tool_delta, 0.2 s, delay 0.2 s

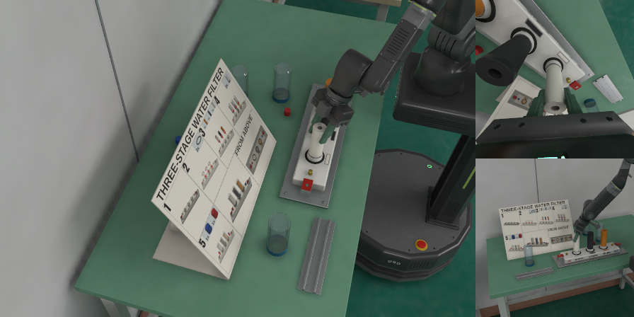R 216 1105 935, -31 93 -20, 55 0 -84, 37. Base. Camera 1248, -1 79 61, 100 1 0

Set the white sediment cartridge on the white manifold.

R501500504500500500490 B500500500
